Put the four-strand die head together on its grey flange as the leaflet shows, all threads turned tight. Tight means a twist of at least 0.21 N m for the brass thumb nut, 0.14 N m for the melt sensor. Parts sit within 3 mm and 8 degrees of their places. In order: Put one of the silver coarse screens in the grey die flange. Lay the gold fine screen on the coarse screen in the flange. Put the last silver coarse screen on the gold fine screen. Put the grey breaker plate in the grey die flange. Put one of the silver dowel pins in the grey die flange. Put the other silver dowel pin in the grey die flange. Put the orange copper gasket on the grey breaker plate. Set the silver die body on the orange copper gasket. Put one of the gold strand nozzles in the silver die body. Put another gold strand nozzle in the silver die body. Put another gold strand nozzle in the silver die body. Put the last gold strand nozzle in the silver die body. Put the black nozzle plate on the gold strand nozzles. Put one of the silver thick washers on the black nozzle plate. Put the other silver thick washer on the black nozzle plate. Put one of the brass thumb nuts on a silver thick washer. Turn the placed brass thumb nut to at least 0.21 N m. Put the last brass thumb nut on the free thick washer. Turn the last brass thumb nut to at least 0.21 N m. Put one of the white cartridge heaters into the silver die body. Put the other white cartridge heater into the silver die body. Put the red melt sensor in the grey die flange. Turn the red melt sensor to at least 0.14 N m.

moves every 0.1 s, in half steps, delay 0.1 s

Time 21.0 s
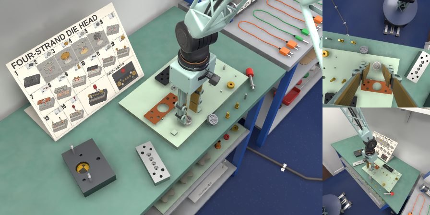C553 R521743431500600500433500426052e551558376

R471486524
R455478541
R445472547
R445472547
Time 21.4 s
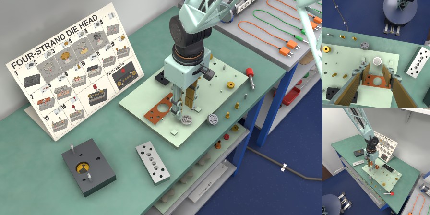C553 R515740436500600500433500426052e549559376

R453476540
R468484531
R479490521
R487494514
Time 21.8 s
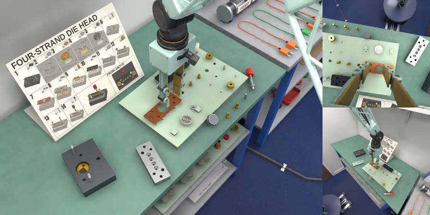C553 R506735444501600499433500426052e545562377

R490496507
R494498504
hold
R499500502
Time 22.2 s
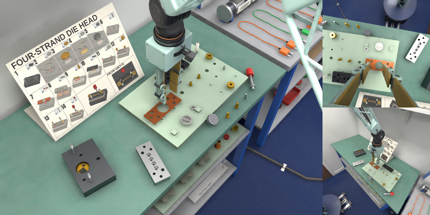C553 R504734446500600500433500426052e545563377

hold
hold
hold
R513504486
R529508471
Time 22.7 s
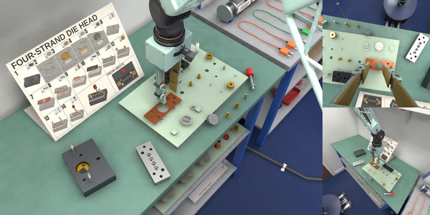C553 R504734446500600500433500426052e545563377

R548512454
R558514445
R557520447
R549522456
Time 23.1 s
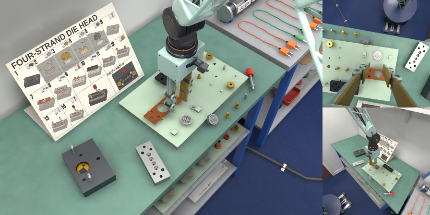C553 R514737436500600501433500426052e548559375

R531524470
R517518482
R508516493
R503512497
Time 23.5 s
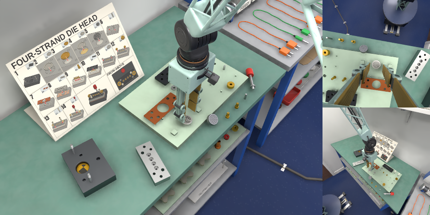C553 R519742431499600501433500426052e551557375

R501508498
hold
R500502500
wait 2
R502514501
